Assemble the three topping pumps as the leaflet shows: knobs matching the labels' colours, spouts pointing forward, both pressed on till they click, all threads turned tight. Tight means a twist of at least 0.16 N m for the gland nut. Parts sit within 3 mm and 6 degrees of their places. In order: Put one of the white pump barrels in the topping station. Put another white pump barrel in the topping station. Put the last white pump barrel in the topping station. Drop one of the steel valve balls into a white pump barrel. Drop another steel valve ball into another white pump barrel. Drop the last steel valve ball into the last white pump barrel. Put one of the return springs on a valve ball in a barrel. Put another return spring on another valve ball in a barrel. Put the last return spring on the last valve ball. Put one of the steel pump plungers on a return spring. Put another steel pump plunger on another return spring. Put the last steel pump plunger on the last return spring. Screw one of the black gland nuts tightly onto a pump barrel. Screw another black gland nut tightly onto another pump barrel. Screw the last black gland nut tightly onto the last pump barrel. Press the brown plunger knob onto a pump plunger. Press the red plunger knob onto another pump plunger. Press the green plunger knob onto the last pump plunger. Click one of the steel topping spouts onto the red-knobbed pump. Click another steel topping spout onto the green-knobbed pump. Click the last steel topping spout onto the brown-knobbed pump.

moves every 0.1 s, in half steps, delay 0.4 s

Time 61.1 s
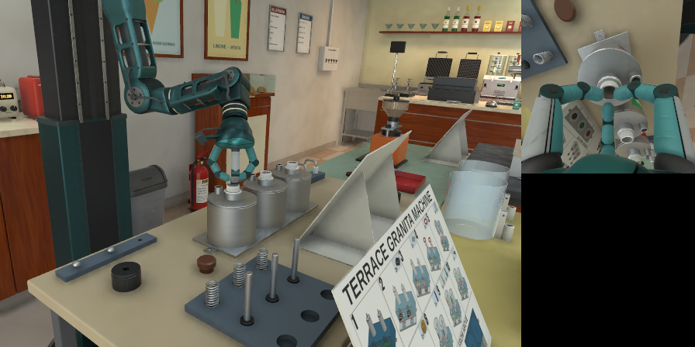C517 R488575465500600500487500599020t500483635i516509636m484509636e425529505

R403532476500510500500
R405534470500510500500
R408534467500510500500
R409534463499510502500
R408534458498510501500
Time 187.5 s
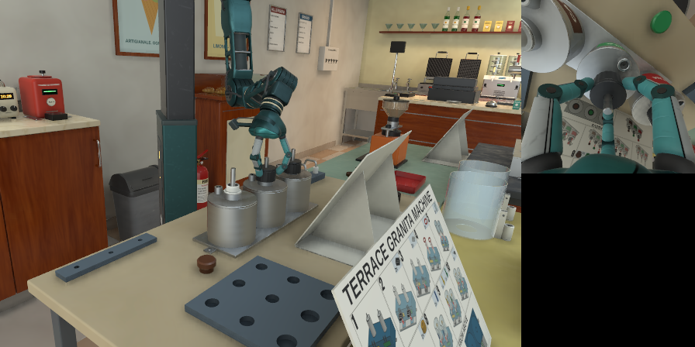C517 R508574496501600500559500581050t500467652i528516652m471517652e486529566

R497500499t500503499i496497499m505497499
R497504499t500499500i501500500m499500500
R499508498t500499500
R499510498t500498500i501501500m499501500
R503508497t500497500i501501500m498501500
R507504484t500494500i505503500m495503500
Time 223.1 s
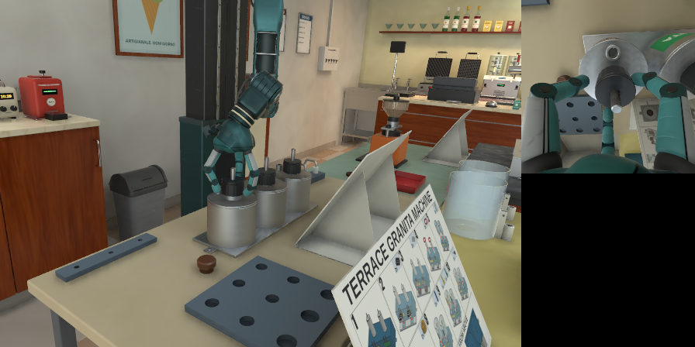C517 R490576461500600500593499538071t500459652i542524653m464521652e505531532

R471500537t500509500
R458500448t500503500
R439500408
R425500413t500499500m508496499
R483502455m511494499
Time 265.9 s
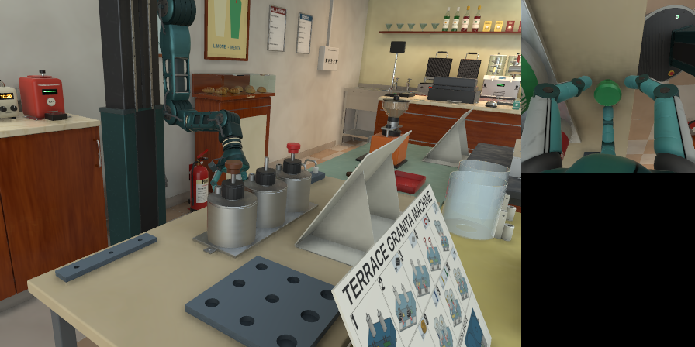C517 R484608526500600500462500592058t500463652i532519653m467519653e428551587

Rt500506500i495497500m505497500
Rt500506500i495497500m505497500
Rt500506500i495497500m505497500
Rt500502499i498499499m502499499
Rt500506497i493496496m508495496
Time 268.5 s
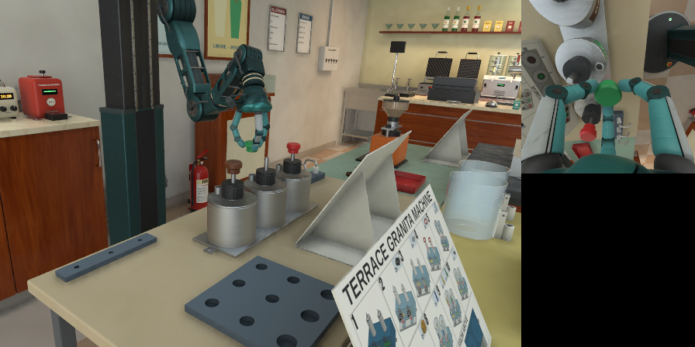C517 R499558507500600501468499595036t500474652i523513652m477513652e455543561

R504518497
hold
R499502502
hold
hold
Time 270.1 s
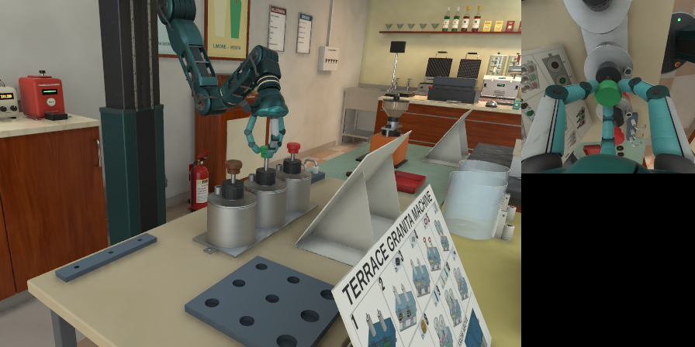C517 R508560495500600500470500595035t500475652i522513652m477513652e463536553

R503506499
R503512499
R500516500
R499516502
R499522502
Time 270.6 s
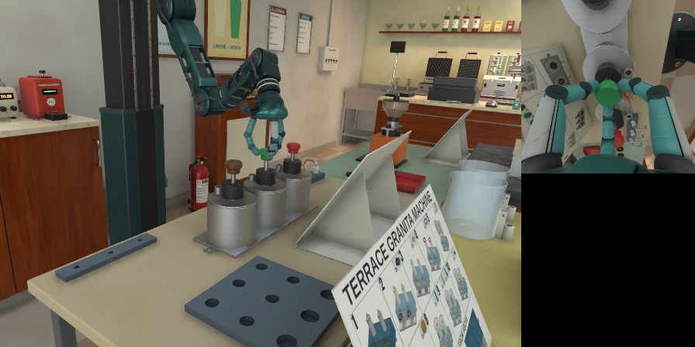C517 R508562496500600500470500595035t500475652i522513652m477513652e462537553

R500526500
hold
R500522500
R500510500
R500498500
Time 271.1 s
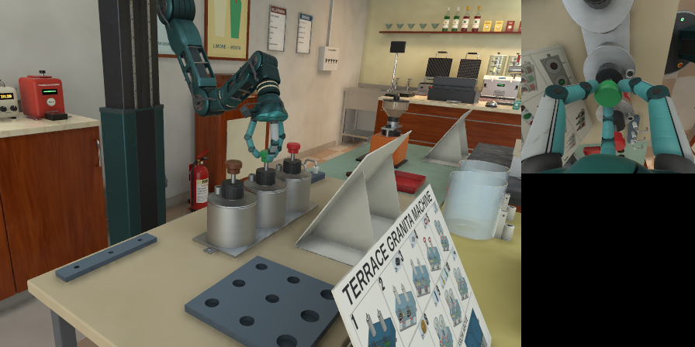C517 R508563495501600498470502595035t500475652i522513651m477513651e462537554

R500498500
R500498500
hold
hold
hold
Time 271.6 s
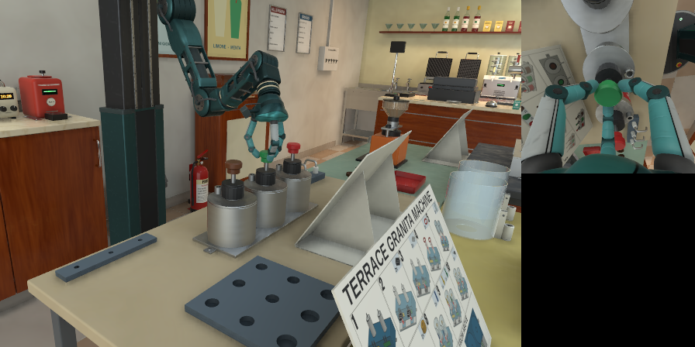C517 R509563495500600500470501595035t500475652i522513651m477513652e462537554

R500498500t500518493i478487489m522487489
Rt500506498i492495497m508495497
R500496500t500499500i501500500m499500500
R500492500t500499500
R499472502t500499500i501501500m499501500
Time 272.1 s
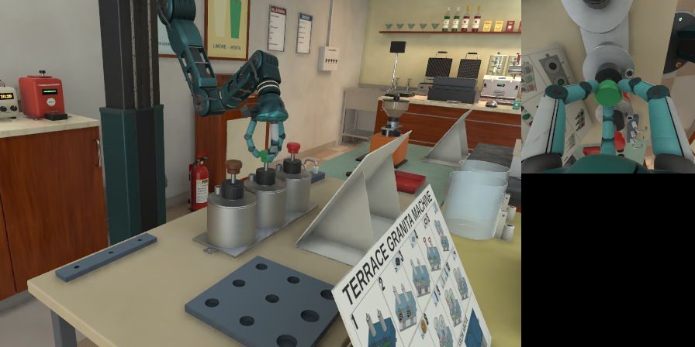C517 R508563495500600500470500595035t500475652i522513651m477513652e462537554

R499452506t500498499i501501499m499501499
R498448530502504496500t500494500i504503500m496503500
R494458562505506494500t500491500i508504500m493504500
R496486585505506494500
R498512597505506494500
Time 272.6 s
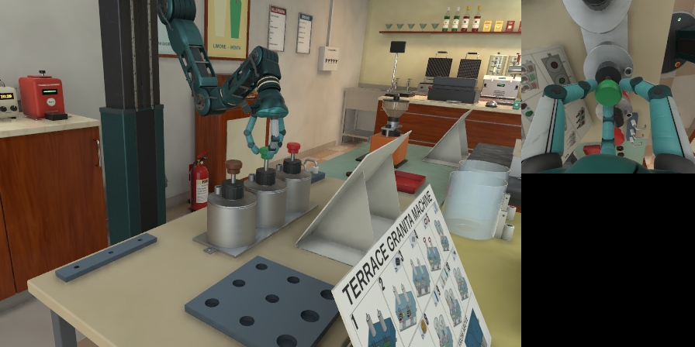C517 R508559496500600499470501595041t500472652i525514652m475514652e463536553

R504530600505506494500
R510536597505506494500
R515540595505506494500
R521540593505506494500
R528540592506506492500
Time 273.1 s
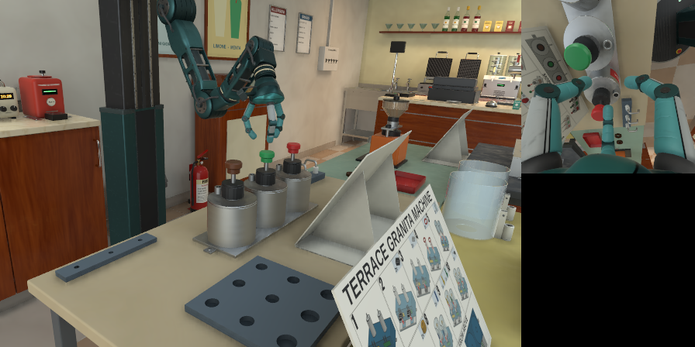C517 R508554515506600502475499597057t500463652i532519652m468518652e462539560

R534538589504506491500
R538538586504506493500
R543538584504506493500
R549538580504506491500
R553540578504506491500
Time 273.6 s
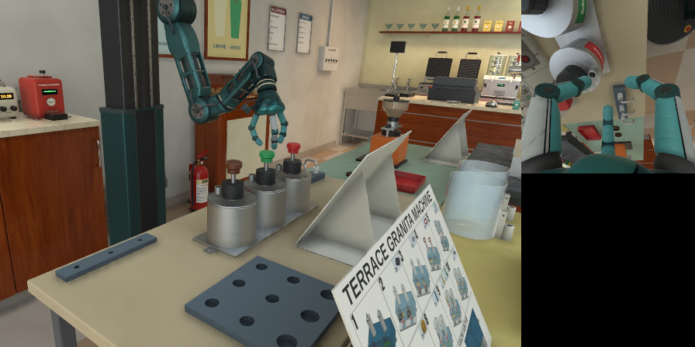C517 R513565541513599506481497598058t500463652i532519652m468519652e455546575

R554540572504506493500
R551538563504506493500
R540536545504504493500
R528534529503504495500
R515520514
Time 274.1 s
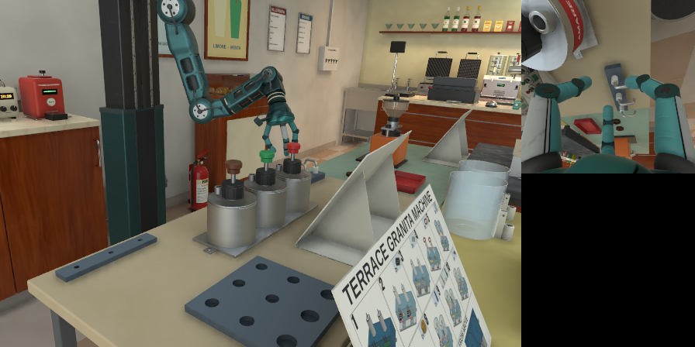C517 R526575563521598507486495599058t500463652i533519652m468519652e453547583

R504506504
hold
hold
R498534495t500505500i496498500m504498500
R497568492500498500500
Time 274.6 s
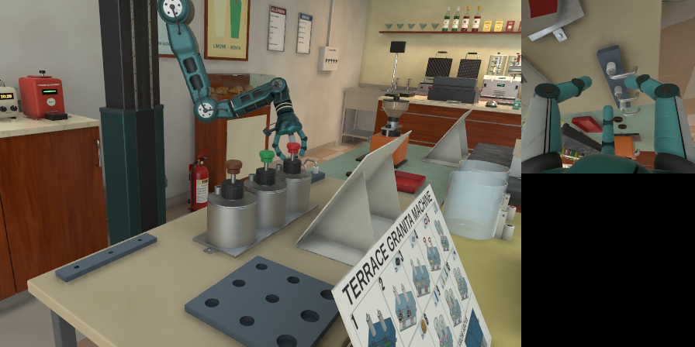C517 R534583572525597508489494599058t500463652i533519652m468519652e455547586

R502580501t500505500m504498500
R508574511t500504500i496498500m504498500
R509554513m503498500
R507528508t500501500i499500500m501499500
R503510504t500505498i494496498m507496498
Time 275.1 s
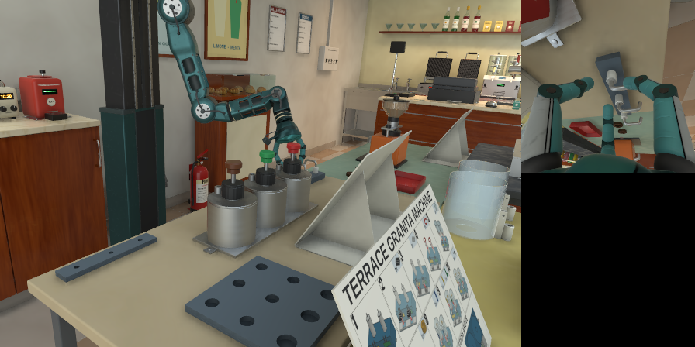C517 R534592571525597509489494599051t500467652i530517652m471517652e453547586

Rt500501500i499499500m501499500
Rt500503499i497498499m504498499
Rt500506499i493496498m507496498
Rt500501501i500500501m501500501
Rt500502501i499499501m502499501
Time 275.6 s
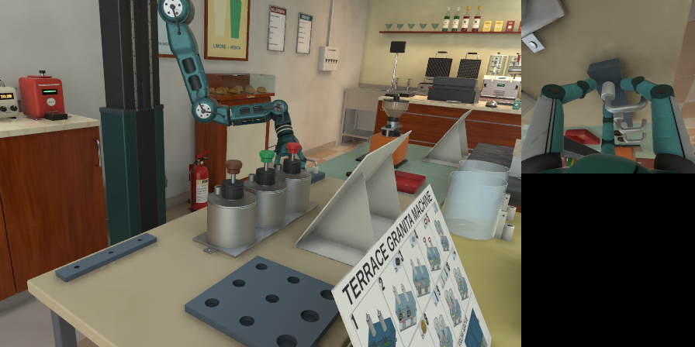C517 R536602573525597509489494599040t500472651i525514651m476514652e453547587

Rt500502501i499500502m501499502
Rm503498501
Rt500504500i497498500m504498500
Rt500504500i496498500m505497500
Rt500504500i496498500m505497500
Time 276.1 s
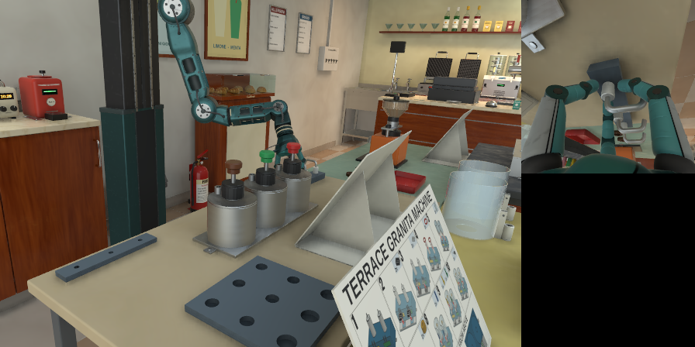C517 R536602573525597509489494599034t500475652i522513652m479512652e453547587

Rt500504500i496498500m504497500
Rt500504500i496498500m505497499
Rt500499500i496498500m501500499
R500500500i496498500
Rt500509496i490494495m512493494
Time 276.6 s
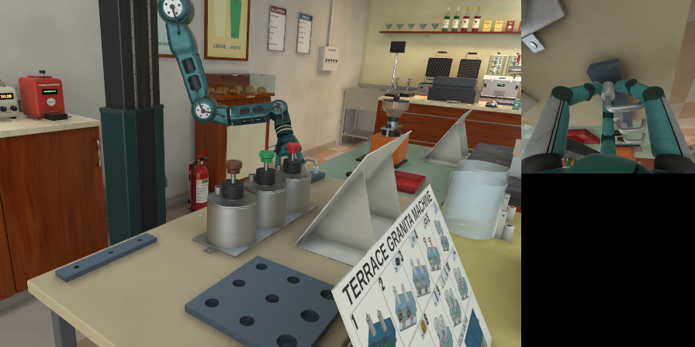C517 R536602573525597509489494599021t500481652i518510652m485509653e453547587

Rt500517493i482490489m520488488
Rt500516493
R500494500t500516492i481489487m521488487
R500470500
R498444499
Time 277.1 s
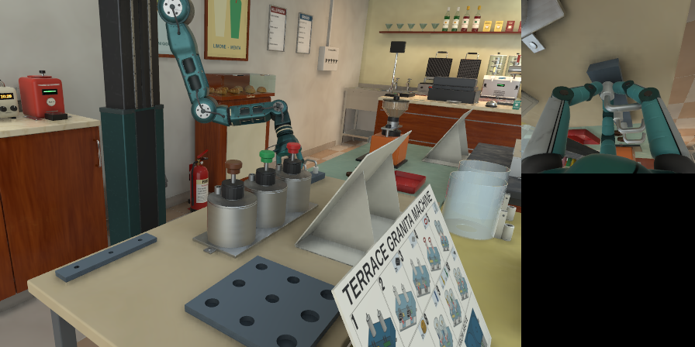C517 R536602573525597509489494599017t500483652i514508652m487508652e453547587

R487426489
R471422477501498503500t500517491i480488487m522488486
R456430462500496504500t500519490i477487485m524486484
R449440450500496504500t500522488i475485482m527485481
R450448439498496504500t500523487i474485481m528485480
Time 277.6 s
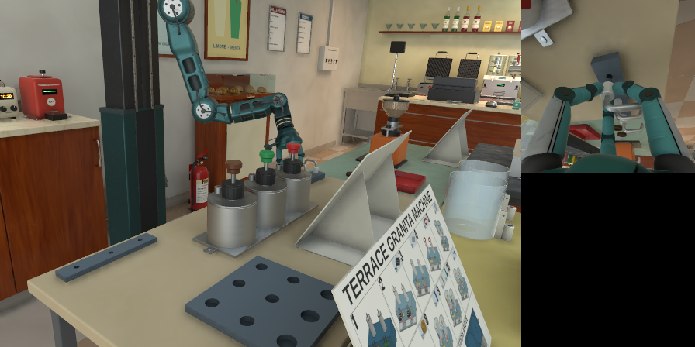C517 R535594573525596508489494599015t500483652i514508652m487507652e454547587

R456456431498496504500
R464460424499498506500
R473460420498498504500t500517491i480488487m522488486
R484462416498496504500t500516492i481489488m520489488
R495466415498496504500m520489488
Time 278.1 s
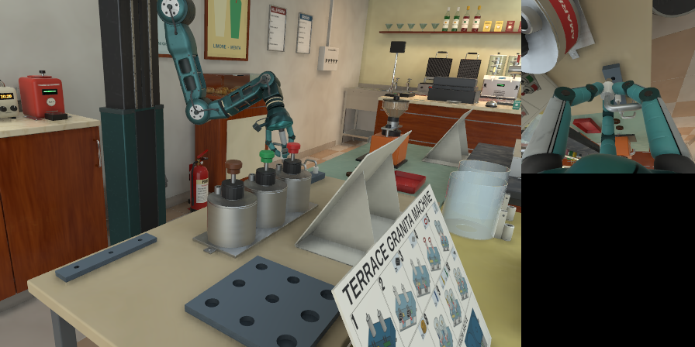C517 R523577560522597509485494599015t500484652i514508652m488507652e450548584

R503478423498498504500m520489487
R507492436498498504500
R505508462
R502520487m521490487
R500516500m521490487
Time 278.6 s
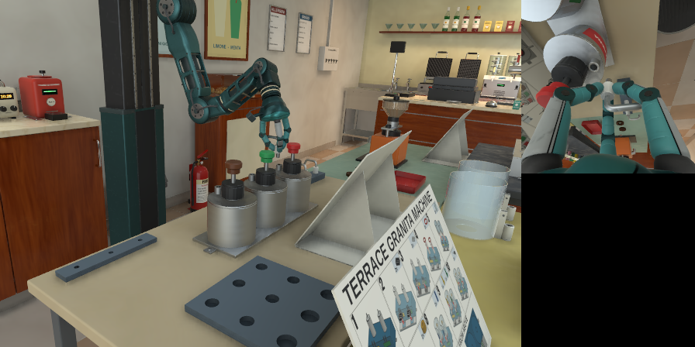C517 R518567538519598509483495598015t500483652i514508652m488507652e454546576

Rm521490487
Rm521490487
Rm521490487
Ri482489488m521490487
R501502503498502499500m521490487
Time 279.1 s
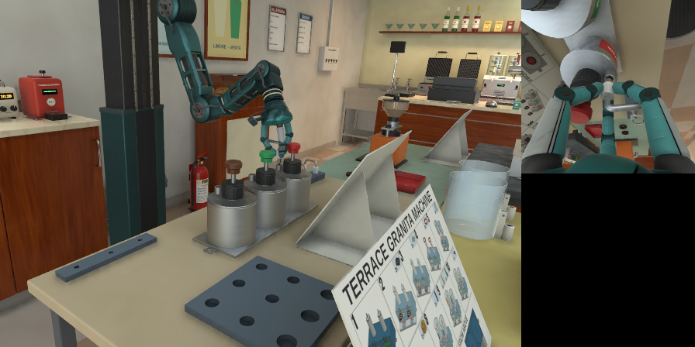C517 R519569531517598508482495598015t500483652i514508652m488507652e456545572

R502504505496504498500m521490487
R502506505m521490487
R501508503m521490487
R500510500m521490487
R501510498m521490487
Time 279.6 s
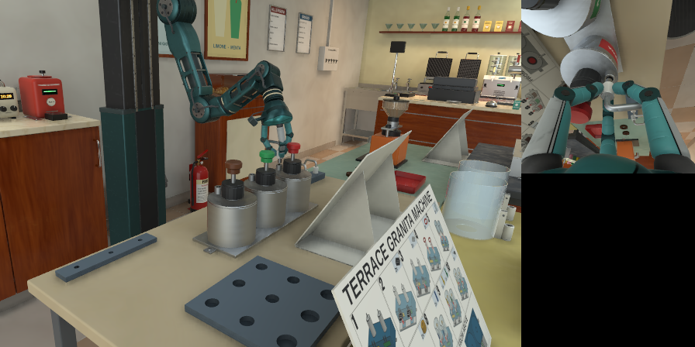C517 R520570532518598507483496598015t500483652i514508652m488507652e456545572

Rm521490487
R500504500i482489489m521490487
Rm521491487
Rm521491487
R500502500m521491487
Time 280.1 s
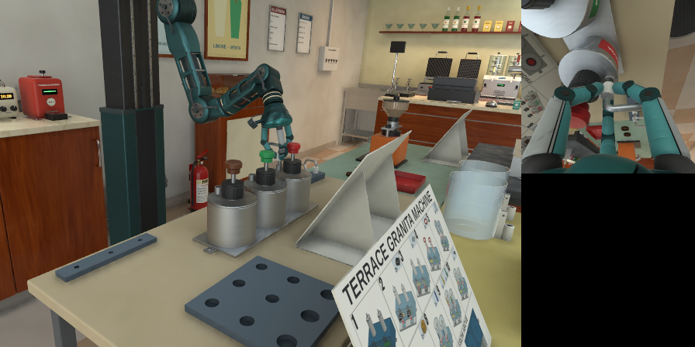C517 R520572532518598506484497599015t500483652i514508652m488507652e455546573

R500512500500498500500m521491487
R500524500500496500500m521491487
R500524500t501517491m522491487
R500520500m522491487
R500524500t501519490i479488487m524489485
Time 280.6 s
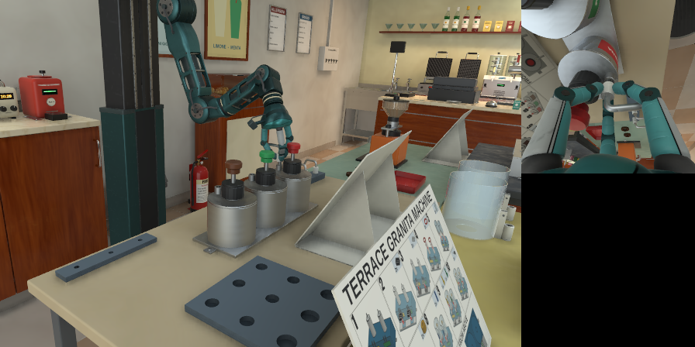C517 R520573532518598506484497599015t500483652i514508652m488507652e455546573

R500528500t501521489i477486485m527488483
Rt500522487i474485481m528484479
R500524500t500522488m528484480
R500514500
R500502500i474485482
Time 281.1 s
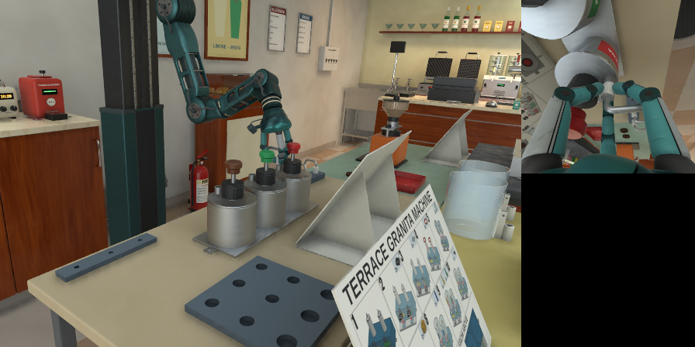C517 R520575532519598506482498598015t500484652i514508651m488507652e453546574

R500500500
hold
hold
R500500500t500512494i486492492m515491491
Rt500501500i499500500m501500500
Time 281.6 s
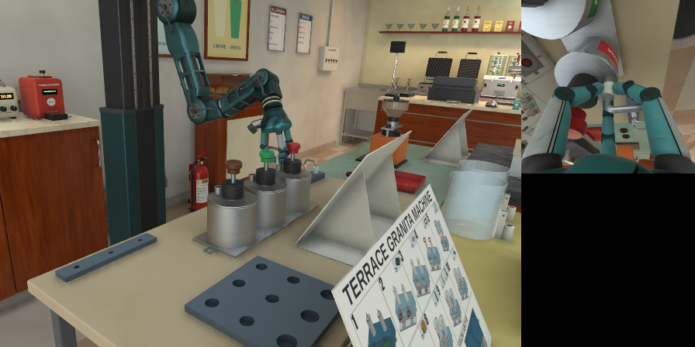C517 R520575532518598506482497598014t500484652i514508651m488507652e453546574

R501498498t500499500i501500500m499500500
R499496497t500498500i501501500m499501500
R499492497t500498499i501501499m499501499
R498488495t500497499i502501499m499501499
R498484495t500490500i508504500m491505499
R496480494t500489501i509505501m489507499
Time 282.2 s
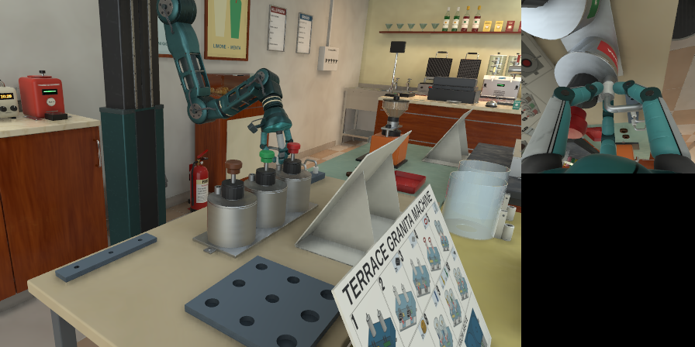C517 R520575532518598507482497598018t500483652i515509652m486508653e454546574

R493472492t500493501m490506500
R491462491m496503501
R496456494502498501500
R500448500504498502500
R502432510502498501500
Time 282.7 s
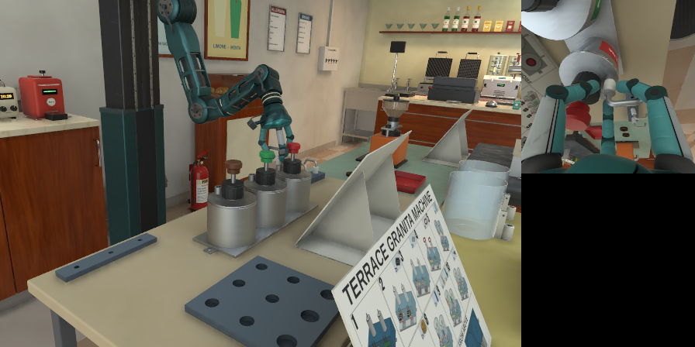C517 R519572531518598507482497598034t500474652i521512651m479512652e455546573

R504420524501496498500
R511446555501494498500
R520486581503496499500
R528522592503504499500
R531542589501512498500
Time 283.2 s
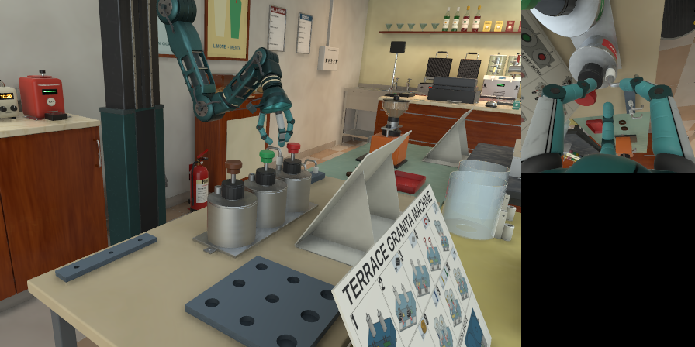C517 R518558531518598508481496598042t500471652i525514652m474515653e461543569

R535550587502510496500
R539552582502506496500
R543552580501506498500
R546550579502504496500
R550550579502502496500
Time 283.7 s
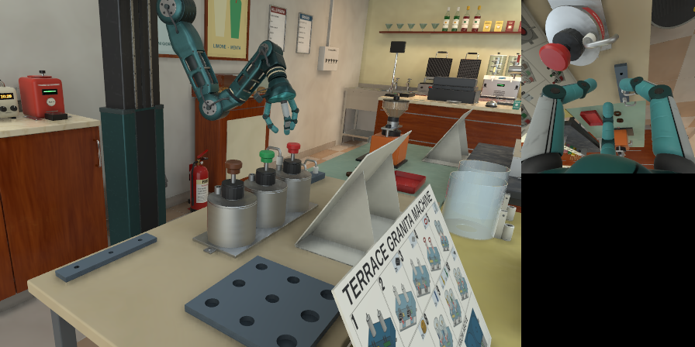C517 R524556550520598508483495598042t500471652i525514652m474515653e463543577

R552550575502502496500
R556550568502502496500
R551548559502502496500
R540544545
R526538529501502498500
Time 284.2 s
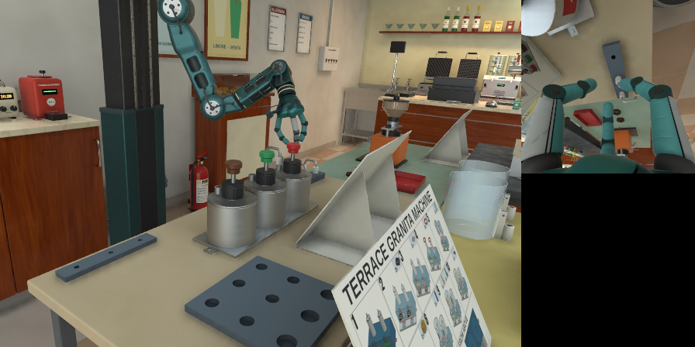C517 R535570572522597508487495599042t500471652i525514652m474515653e462544586

R513522515
hold
R500500500
hold
R499506497
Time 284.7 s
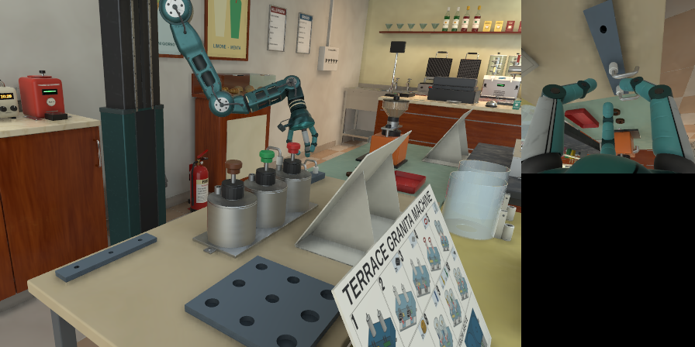C517 R547582587524597508489494599042t500471652i525514652m474515653e468542592

R495536497
R491566496500498500500
R496578503
R507572513
R509552513
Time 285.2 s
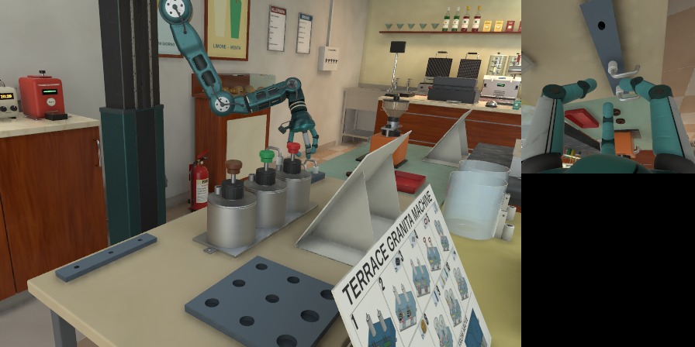C517 R548583587525596508489494599042t500471652i525514652m474515653e468542592

R507528508
R503510504
R500502500
hold
hold
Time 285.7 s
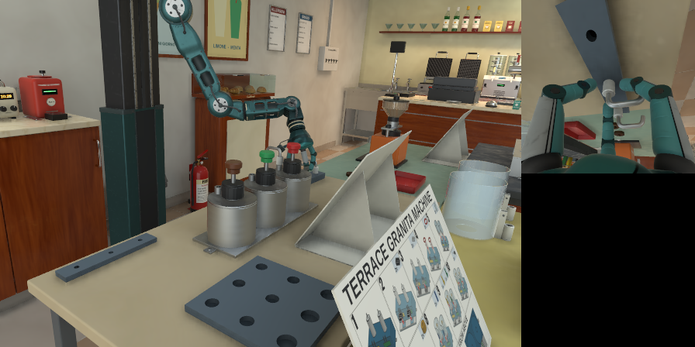C517 R548601589524597509488494599042t500471652i525514652m474515653e466542592

Rt500505500i497498500m505497500
hold
Rt500505500i497498500
Rt500505500i497498500m505497500
Rt500505500i497498500m505497500
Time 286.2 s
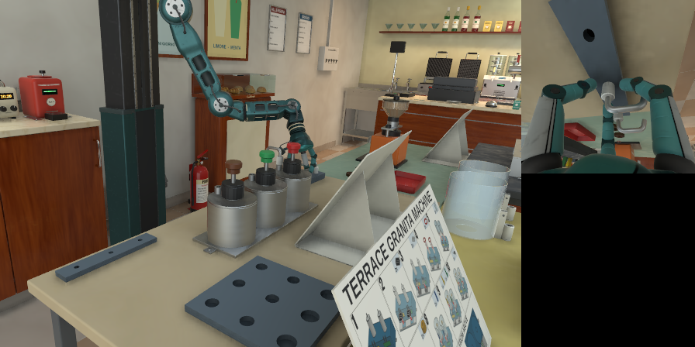C517 R548602589525596509488494599042t500471652i525514652m474515653e466542592

Rt500505500i497498500m505497500
Rt500505500i497498500m505497499
Rt500505500i497498500m505497499
Rt500505500i497498500m505497500
Rt500499500i496498500m499500500
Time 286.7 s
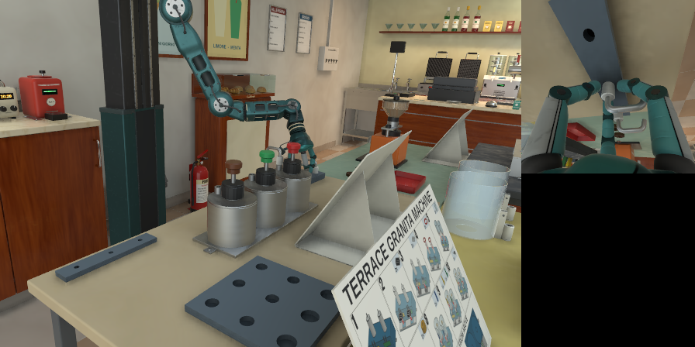C517 R548602589525596509488494599028t500479652i521512652m481511653e466542592

hold
Ri499499500m500500499
Rt500511496i491495495m513493494
Rt500517493i484491491m520489490
R500484500t500514494i486492492m517490491
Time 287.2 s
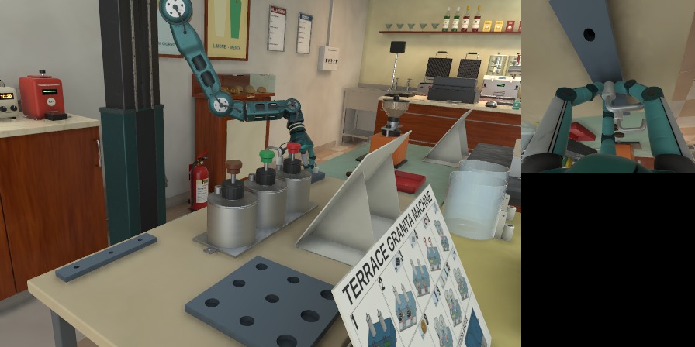C517 R548602589525596509488494599019t500483653i517510652m485509653e466542592

R500456500t500515492i483490490m518489489
R488434496t500517491i481489488m521488487
R466424488499498502500t500518490i479488487m522488486
R442430478
R424446469501498503500t500520489i477487485m525486484
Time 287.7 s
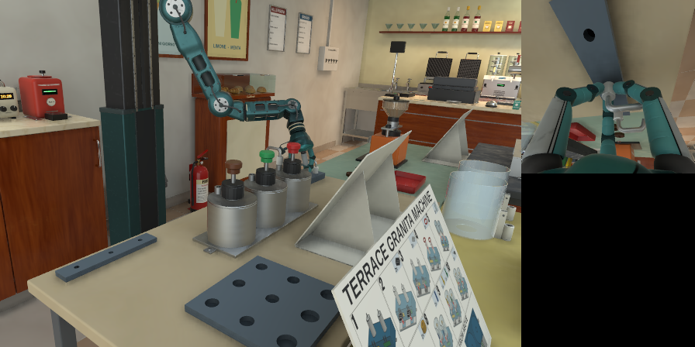C517 R548601589525596509488494599016t500485652i515509652m486508652e466542592

R413464459t500522487i475485482m527485481
R411474451t500523487i474485481m528484480
R413478446498498504500m528485480
R418482441m528485480
R422482437498498504500
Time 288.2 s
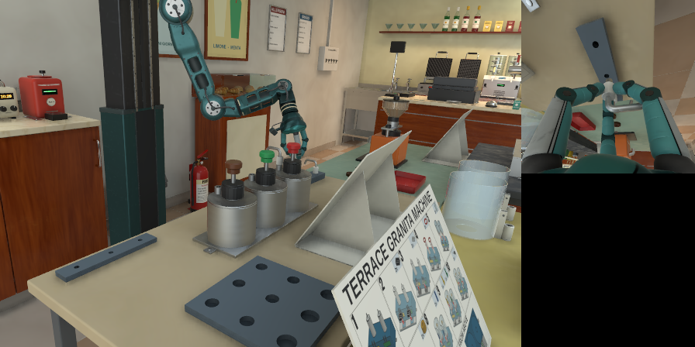C517 R537583585524597509487494599015t500485652i515508651m487508652e458546590

R427482430
R436482423
R442482415498498504500t500521488i477486484m525487483
R451482411t500522487i475485483m527486481
R461482409t500521488i477486484m526487483
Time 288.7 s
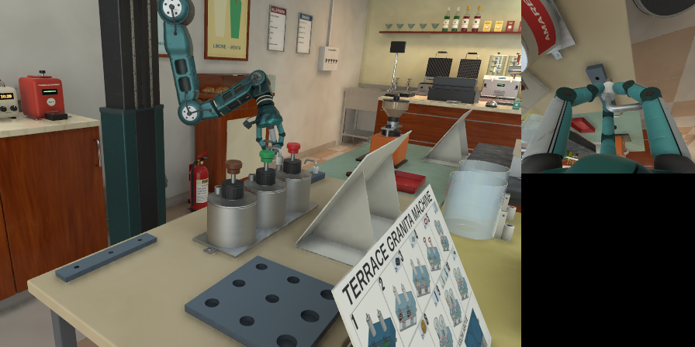C517 R514577570522597509486495599015t500485652i514508651m487507652e440550586

R470480404499498502500t500522487i475485483m527486481
R478480402498498504500t500520489i478487485m525487484
R486480399t500519490i479488487m523488486
R493480398t500520489i478487485m525488484
R499482399499498502500t500519490i479488487m523489485
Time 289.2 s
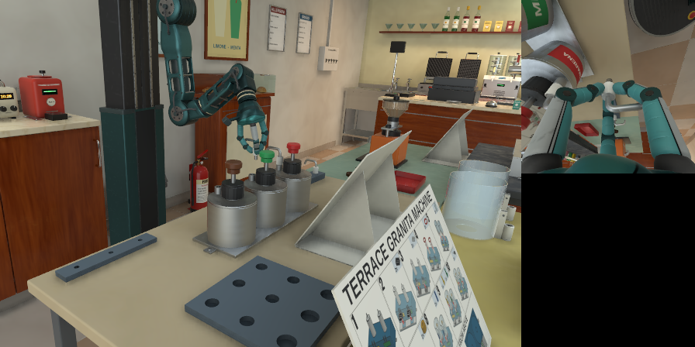C517 R500572547521597509484494599015t500485652i514508651m487507652e435551584

R505482400498498504500t500520489i478487486m525488484
R509488406t501523487i475485483m528486481
R511500420497500501500i474485482m529486480
R509512446m529486480
R504522478m529486480
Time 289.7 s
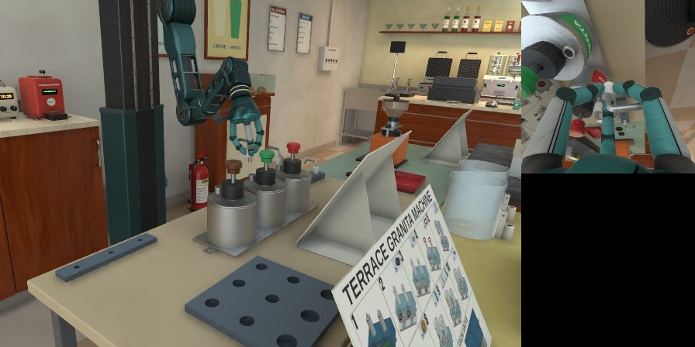C517 R496567519519598509483494598015t500485652i515508651m487508652e445548570

R502520496t501523486m529486480
R501510503t501521488i477486485m526488483
Rt501517491i482489489m521491487
Rt501517491i482489489m521491487
Rt501517491i482489489m522491487
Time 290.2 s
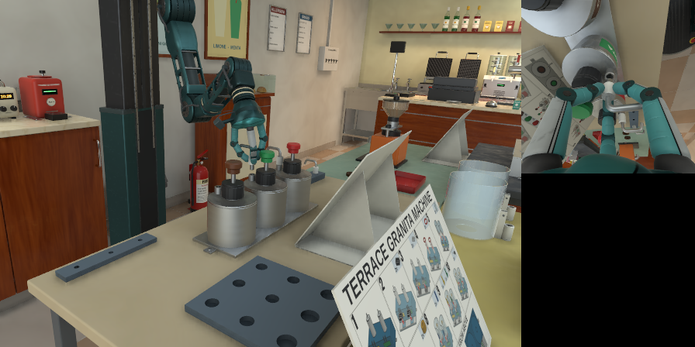C517 R499568502517598509482494598015t500485652i514508651m487507652e450543559

Rt501517491i482489489m522491487
R502502501502502501500t501517491i482489489m522491487
R502504501t501517491i482489489m522491487
R500508500t501517491i482489489m522491487
R500510500t501517491i482489489m522491487
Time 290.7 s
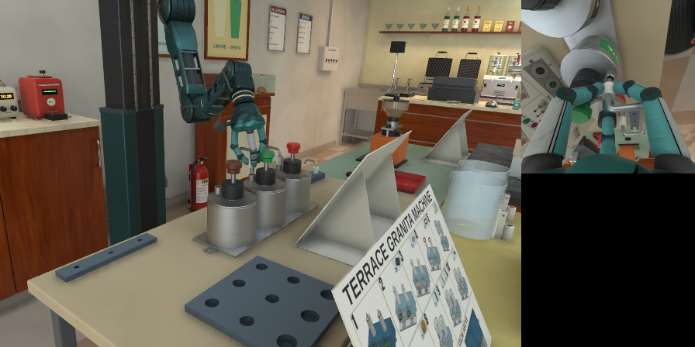C517 R499570502517598508483495598015t500485652i515508651m487508652e450544560

R500510500t501517491i482489489m522491487
R500508500t501517491i482489489m522491487
Rt501517491i482489489m522491487
Rt501517491i482489489m522491487
Rt501517491i482489489m522491487
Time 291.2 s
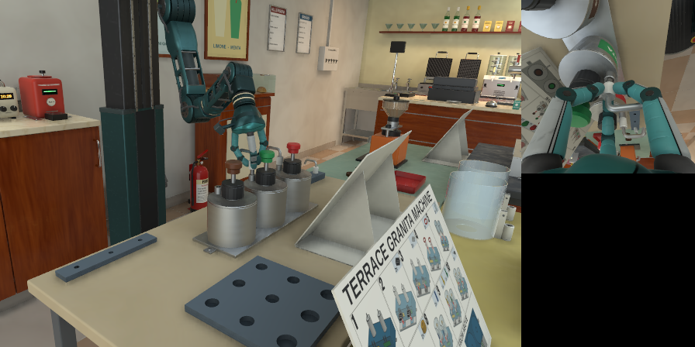C517 R499571502517598509483494598015t500485652i515508651m487508652e450544560

Rt501517491i482489489m522492487
R500506500t501517491i482489489m522492487
R500518500502498501500t501517491i482489489m522492487
R500526500t501517491i482488489m522492487
R500522500t501517491i482488489m522492487
R500522500t501518491i481488488m524491487
R500528500500500500500t501520489i478486486m526489484
